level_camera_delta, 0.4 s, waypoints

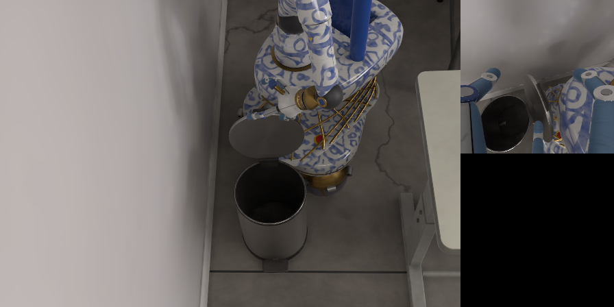R -57 1456 1046, -69 62 37, 63 27 72, 126, tips 0 -71 147, 60 35 147, -62 38 146. Camera 2138, -10 85 52, 99 11 0

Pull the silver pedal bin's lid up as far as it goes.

R541453444500500500516t500489500i511506499m491503500
